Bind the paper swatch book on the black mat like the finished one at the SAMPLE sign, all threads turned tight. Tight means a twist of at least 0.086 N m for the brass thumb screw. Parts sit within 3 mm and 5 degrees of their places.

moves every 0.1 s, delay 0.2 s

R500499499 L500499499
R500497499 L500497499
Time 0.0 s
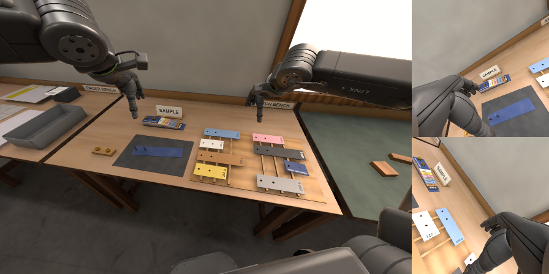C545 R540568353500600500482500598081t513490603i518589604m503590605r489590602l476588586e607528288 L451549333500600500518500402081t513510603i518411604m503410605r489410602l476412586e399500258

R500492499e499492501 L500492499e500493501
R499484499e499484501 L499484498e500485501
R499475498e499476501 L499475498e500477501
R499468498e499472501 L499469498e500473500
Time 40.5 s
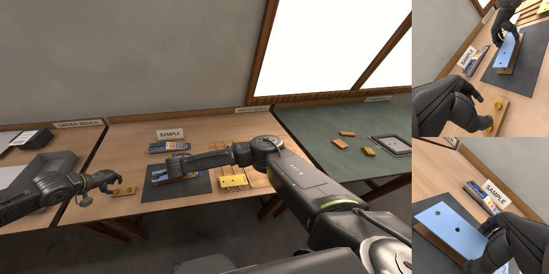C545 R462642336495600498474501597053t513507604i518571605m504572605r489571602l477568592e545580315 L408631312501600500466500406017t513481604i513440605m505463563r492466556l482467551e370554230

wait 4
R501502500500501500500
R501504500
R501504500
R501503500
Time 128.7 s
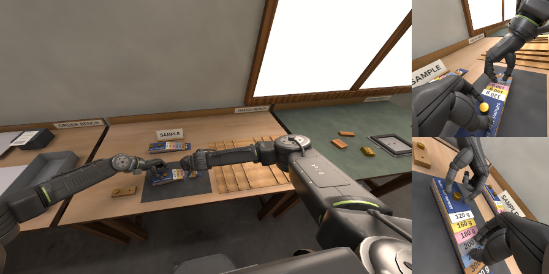C545 R475648341498600501431498573015t513526605i517553606m503553605r489554602l477555592e563579315 L449643335540590480453501412017t512481605i513440606m505464563r492466555l482467550e385576266

Rm501501501 L504498499510502518500
L504499499509502518500
Ri501509501 L504499499509502519500
L504499500510502519500
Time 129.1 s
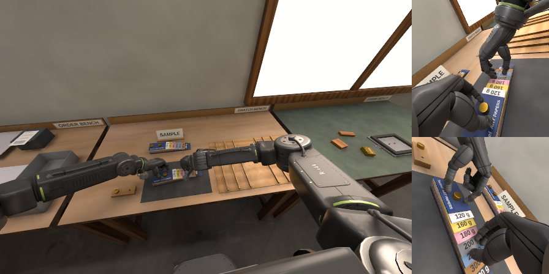C545 R475647341498600501431498573015t513526605i518553606m503553605r489554602l477555592e563579315 L449643334522597489451501413017t512481605i513440606m505464563r492466555l482467550e384570268

L503499501509501515500
Ri500508502 L502499501506501509500
Rm500502502
hold
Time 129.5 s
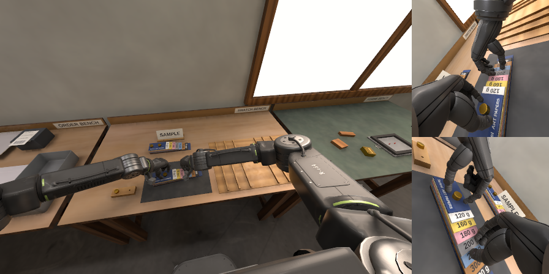C545 R475647341498600501431498573015t513526605i518553605m504552605r489554602l477555592e563579315 L450643334501600500449500414017t512481605i513440606m505464563r492466555l482467550e385570269

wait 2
Lt500499500i500502500
Rm499502502
hold
Ri500507503m499503502 L496501503
L491502506
L487502508
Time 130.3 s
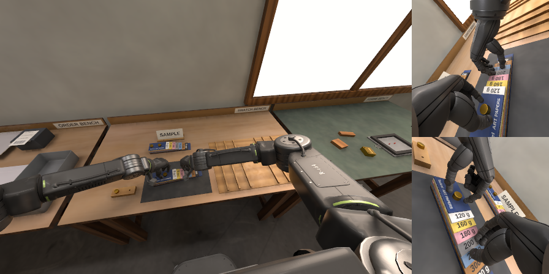C545 R475647341498600501431498573014t513526605i518553605m503552605r489554602l477555592e563579315 L450642335500600500449500414015t513480605i513441606m505464563r492466555l482467550e385570270

L487502508
L491501500
R503513499m500503501 L496501487
Ri500508501 L506500480e494500491
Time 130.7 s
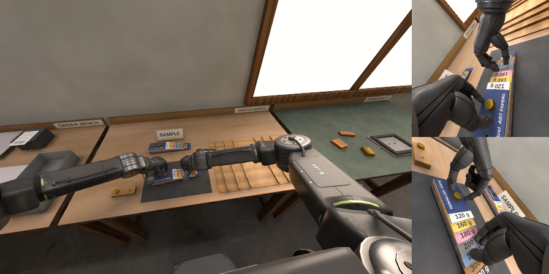C545 R475647341498600501431498573014t513526605i517553606m503553606r489554602l477555592e563579315 L446643337500600500449500414015t513480605i513441606m505464563r492466555l482467550e385569269

R503512499 L516500479
L523500489
Ri501508501m501503501 L528501498i501506499
L522500510i501509499
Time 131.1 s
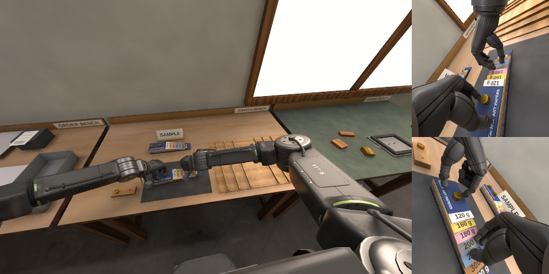C545 R475648341498600501431498573014t513526605i517552606m503552605r489554602l477555592e563579315 L448643331500600501449501414019t513480605i511434606m505463563r492466555l482467550e384570267

L512500520i500503499
L498500524
Rm500501501 L485500522i500499500
R502512498i500507502 L477500512
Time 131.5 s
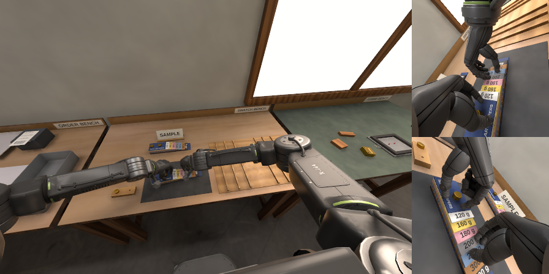C545 R475648341498600501431498573015t513526605i518554605m504554605r489554602l477555592e562579315 L454643335500600500449500414015t513480605i513443605m505463563r492466555l482467550e388571272

L473500502
R502512499i499506502 L477501492t490494499
Ri499505502m499500501 L488501482t494494499
L503501477t499498500
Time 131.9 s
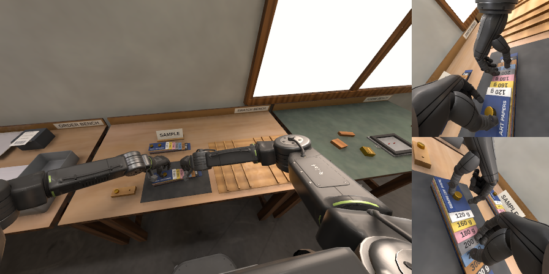C545 R474648342498600501431498573016t513526605i518554605m504554605r489554602l477555592e562579315 L448643338500600500449500414019t516484605i513442605m505463563r492466555l482467550e386570272

L515500478
L524500488t501501500e505505505
L528501498
L522500510i502509499
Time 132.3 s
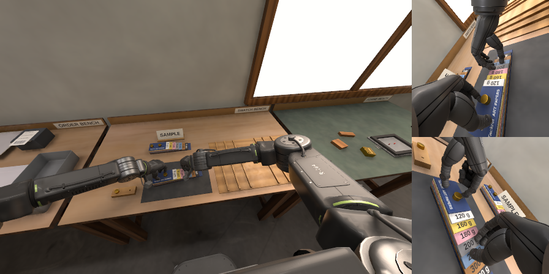C545 R475648341498600501431498573014t513526605i517552605m503552605r489554602l477555592e563579315 L448643331500600501449501414018t512479605i511434606m505463563r492466555l482467550e384571267

Ri501507501m500501501 L512500521i500503500
Ri501507501 L498500524i500501500
L485500522
L477500512
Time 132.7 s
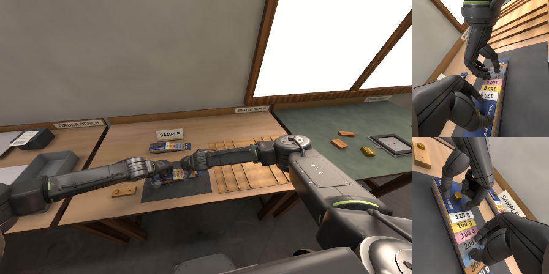C545 R475648341498600501431498573015t513526605i517553606m503553605r489554602l477555592e563579315 L454643334500600500449500414014t512480604i513442605m505463563r492466555l482467550e387572271

L473500503
L477500492t490494499
R502513499i500505502 L488501481t494494499
Rm500501502 L503501476t499498500
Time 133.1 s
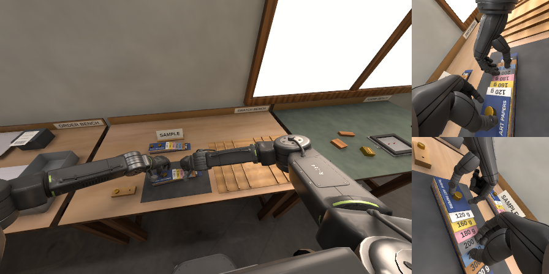C545 R475648342498600501431498573015t513526605i518554605m503553605r489554602l477555592e562579315 L447643338500600500449500414017t514482605i513442605m505463563r492466555l482467550e385569270

L516500478
R504512498 L524500489t501501500
L529501498e512507514
Rm500503502 L522500510i502509499e514501519
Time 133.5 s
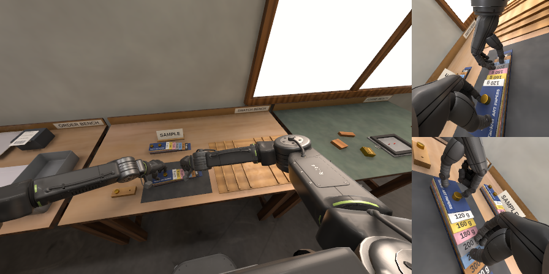C545 R475648341498600501431498573013t513526605i518552605m503551605r489554602l477555592e563579315 L448643331500600501449501414018t512479604i511434606m505463563r492466555l482467550e384571267

L512500520i500503499e514499519
L497500524i500501500
L485500522i499499500
L477500512
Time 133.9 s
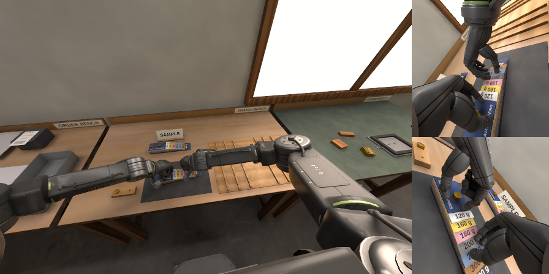C545 R475648341498600501431498573014t513526605i518553606m503552605r489554602l477555592e562579315 L454643335500600500449500414014t512480604i513443605m505463563r492466555l482467550e388571272

Rm501503502 L472500503
Rm501502501 L476500492t492495500
L488501482t494494499
Rm500502501 L503501477t498498500
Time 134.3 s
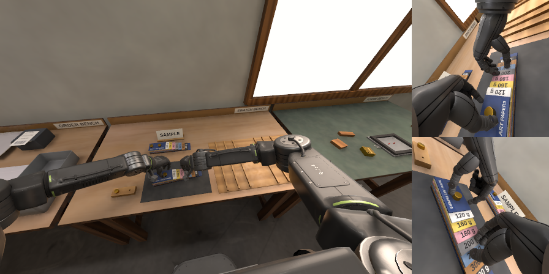C545 R474648342498600501431498573015t513526605i518554606m503553606r489554602l477555592e562579315 L448643338500600500449500414019t516484605i512442605m505463563r492466555l482467550e386570272

L516500479t499500500
L524500488t501501500
L529501498
L522500510i502509499e514503518
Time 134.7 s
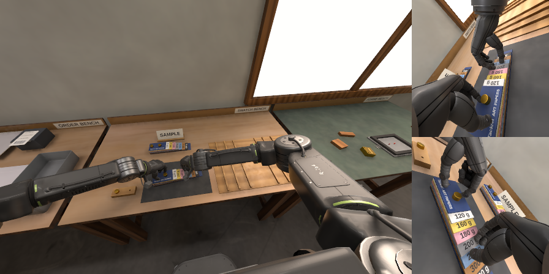C545 R475648341498600501431498573014t513526605i518552605m504552605r489554602l477555592e563579315 L448643331500600501449501414018t512479604i511434606m505463563r492466555l482467550e384571267

Rm499503501 L512500521i501503500e514499519
L497500524i500501500e509494514
L485500522
L477500512
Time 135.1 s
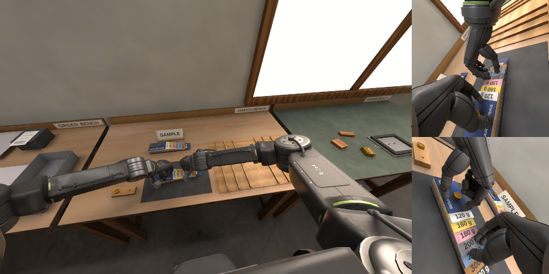C545 R475648341498600501431498573015t513526605i518553606m504553605r489554602l477555592e563579315 L454643334500600500449500414015t513480604i513442605m505464563r492466555l482467550e387572271

L473500503t494497500
Ri501505501m500501501 L476500492t490494500
Ri501504501m500500501 L488501481t494494499
L503501477t499498500
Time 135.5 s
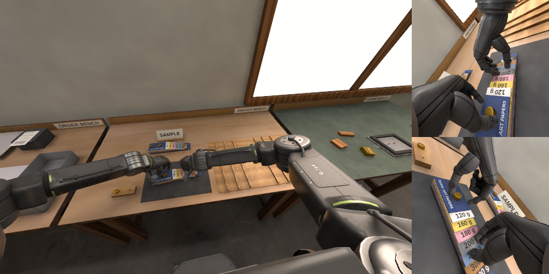C545 R475648342498600501431498573016t513526605i518554606m503554605r489554602l477555592e562579315 L447643338500600500449500414017t514482605i513442605m505464563r492466555l482467550e385569270

L516500478
Ri500506502 L524500488t501501500
L529500498
L522500510i502509499
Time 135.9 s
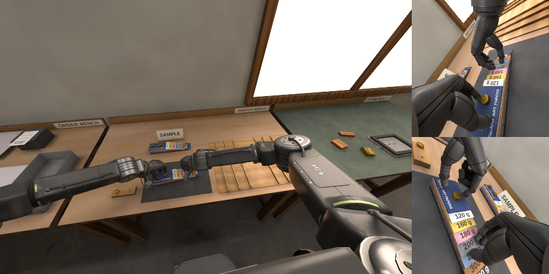C545 R475648341498600501431498573014t513526605i518552605m503552605r489554602l477555592e563579315 L448643331500600501449501414018t512479605i511434606m505463563r492466555l482467550e384571266

L512500521i500503500
L497500524i500501500e509494514
L485500522i500499500
L477499512
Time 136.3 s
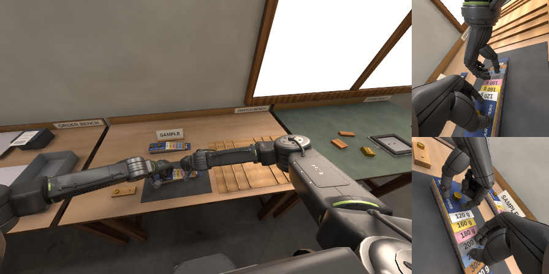C545 R475648341498600501431498573015t513526605i518553605m503553605r489554602l477555592e563579315 L454643335500600500449500414014t512480604i513442605m505464563r492466555l482467550e388572272

L473500502t494497500
L476500492t490494499
L488501482t494494499
L503501477t499498500
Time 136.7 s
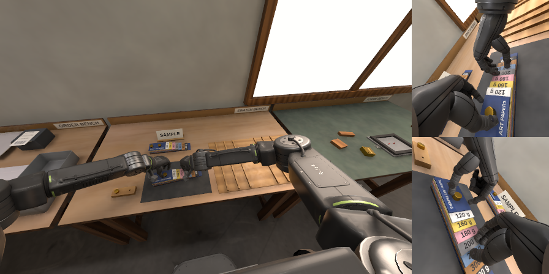C545 R475648342498600501431498573015t513526605i518553605m503553605r489554602l477555592e562579315 L447643338500600500449500414017t514482605i513441605m505463563r492466555l482467550e385569270

L516500478
L524500488t501501500
L528501498
L522500510i501509499
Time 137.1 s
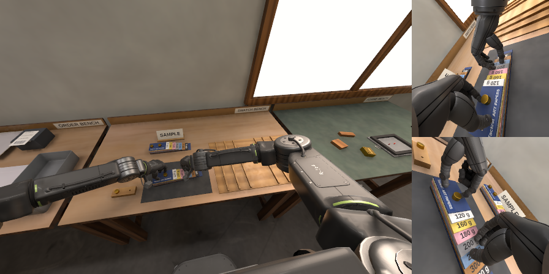C545 R475648341498600501431498573014t513526605i518552605m503552605r489554602l477555592e563579315 L448643331500600501449501414018t512479605i511434606m505463563r492466555l482467550e384571266

L512500521i500503500e514498520
Rm500502502 L498500524i500501500
L485500522
Ri500506502 L477500512
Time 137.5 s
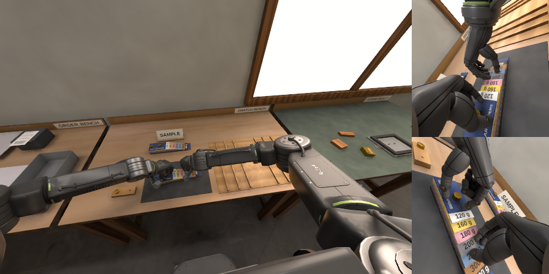C545 R475648341498600501431498573015t513526605i518553605m503553605r489554602l477555592e563579315 L454643335500600500449500414014t512480604i513442605m505463563r492466555l482467550e388571272

L472500503t494497500
L476501499
Ri500505501 L487501497t494494499
Lt499498500
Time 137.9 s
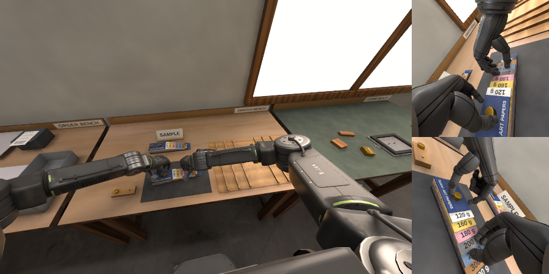C545 R475647342498600501431498573015t513526605i518553606m503553606r489554602l477555592e562579315 L447643338500600500449500414017t514482605i513442605m505463563r492466555l482467550e385569271

hold
Lt501501500
hold
L500500498
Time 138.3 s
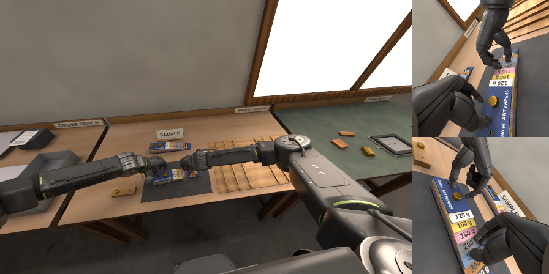C545 R475647341498600501431498573014t513526605i518552605m503552605r489554602l477555592e563579315 L445643337500600500449500414014t512479605i513442605m505463563r492466555l482467550e385569269

L501500490
L504500482
L512500478
L520501483
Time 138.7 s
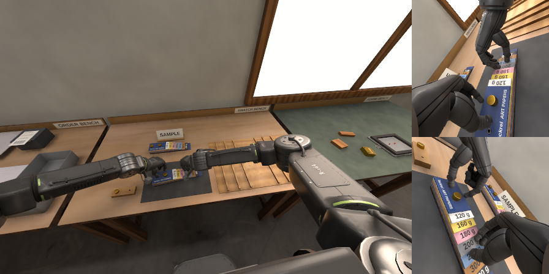C545 R475647341498600501431498573014t513526605i518552605m503552605r489554602l477555592e563579315 L445643335500600500449500414015t512480604i513442605m505463563r492466555l482467550e384569268

L527501493
Ri500507502m500503502 L527501503i502508499
Rm500504502 L517500516i501506499
L505500523i500501500
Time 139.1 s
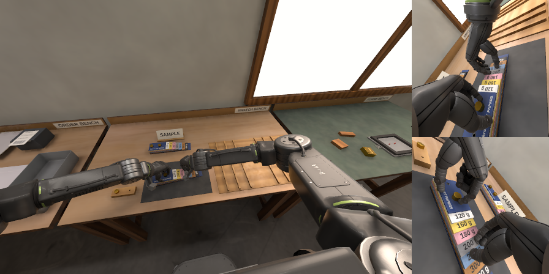C545 R475647341498600501431498573014t513526605i518552605m503552605r489554602l477555592e563579315 L453643331500600500449500414016t512480604i513441605m505463563r492466555l482467550e385572268

L491500524e506492511
L481500518
L474500508t498498500
Rm500502501 L473500498t493495500
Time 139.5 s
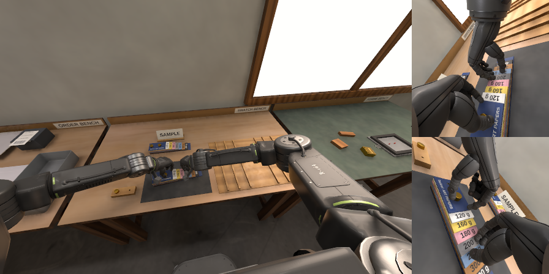C545 R475647341498600501431498573015t513526605i518553605m503553605r489554602l477555592e562579315 L453643337500600500449500414018t518483605i513441605m505463563r492466555l482467550e388572272

L482500486t492492499
L495501478t498497499
L510500477
L520500483
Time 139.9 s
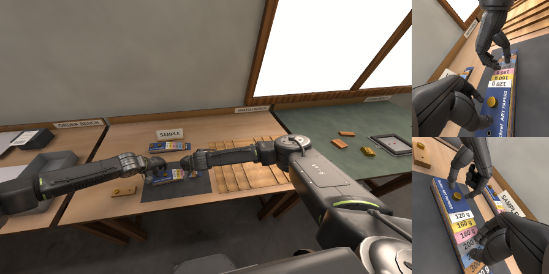C545 R475647341498600501431498573014t513526605i518552605m503553605r489554602l477555592e563579315 L446643334500600500449500414014t512479604i513441605m505463563r492466555l482467550e384569267

L527500493
L527501503i502508499
L517500516i501506499
L505500523i500502500e512496517
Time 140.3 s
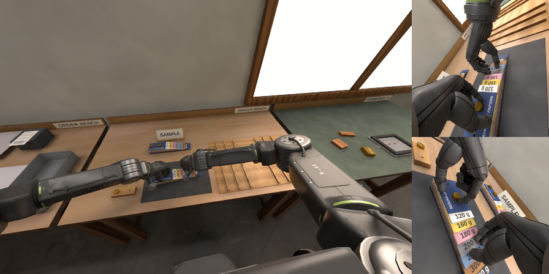C545 R475647341498600501431498573015t513526605i518552605m503553605r489554602l477555592e563579315 L451643331500600500449500414015t512479604i513439605m505463563r492466555l482467550e384571267

Rm500501501 L491500524i499500500
L481500518
L474500507
L473500498t493496500
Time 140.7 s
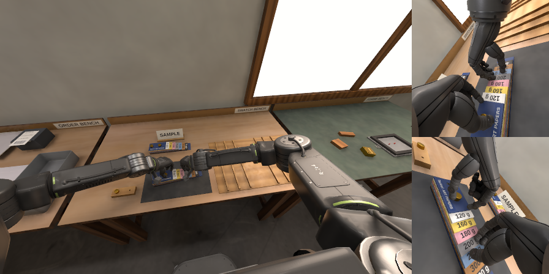C545 R475648341498600501431498573015t513526605i518553605m503554605r489554602l477555592e563579315 L453643337500600500449500414018t518483605i513442605m505463563r492466555l482467550e388571273

Rm500499501 L482501487t492493500
Ri500505501 L495501479t497497500
L510500477t499500500
L520499482
